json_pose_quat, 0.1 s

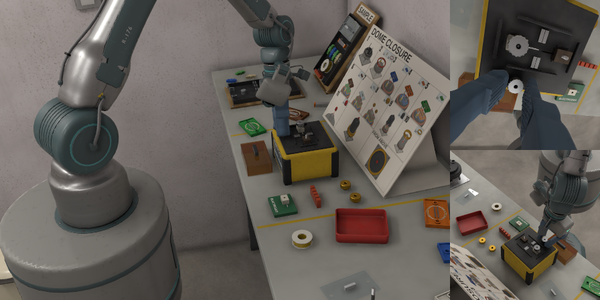R 519 129 113, -5 -21 -98, -25 -95 21, 23. Camera 40 -938 806, 24 81 -53, 93 -35 -10
{"arm": {"position": [0.519, 0.129, 0.113], "rotation": [0.106, 0.986, -0.126, -0.014], "gripper": 0.023}}

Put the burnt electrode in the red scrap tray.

{"arm": {"position": [0.520, 0.126, 0.130], "rotation": [0.110, 0.960, -0.255, -0.011]}}
